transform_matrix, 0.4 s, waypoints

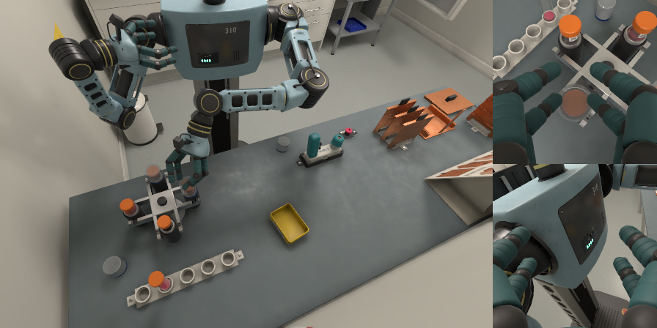R 185 -171 1187, -51 85 -15, 84 45 -29, 85, tips 19 -51 131, 19 51 131, -19 51 131, -19 -51 131. L 509 -171 979, 55 -44 -71, -63 -77 -1, 27, tips 19 22 131, 19 -21 132, -19 -21 131, -19 21 131. Base. Camera 861 -94 1541, -55 15 -82, 22 98 4
right matrix: 0.175 0.844 -0.507 0.185 0.276 0.452 0.848 -0.171 0.945 -0.289 -0.154 1.187; gripper: 0.085; thumb: 0.019 -0.051 0.131; index: 0.019 0.051 0.131; middle: -0.019 0.051 0.131; ring: -0.019 -0.051 0.131
left matrix: 0.546 -0.633 0.548 0.509 -0.452 -0.774 -0.444 -0.171 0.705 -0.005 -0.709 0.979; gripper: 0.027; thumb: 0.019 0.022 0.131; index: 0.019 -0.021 0.132; middle: -0.019 -0.021 0.131; ring: -0.019 0.021 0.131
base: 0.000 0.000 0.000

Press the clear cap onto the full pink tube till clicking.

right matrix: 0.176 0.844 -0.507 0.185 0.276 0.452 0.848 -0.171 0.945 -0.289 -0.154 1.187; index: 0.019 0.050 0.131; middle: -0.019 0.050 0.131; ring: -0.019 -0.050 0.131
left matrix: 0.556 -0.627 0.546 0.511 -0.446 -0.779 -0.440 -0.172 0.701 0.001 -0.713 0.960; gripper: 0.013; thumb: 0.019 0.016 0.130; index: 0.019 -0.015 0.129; middle: -0.019 -0.017 0.130; ring: -0.019 0.017 0.130
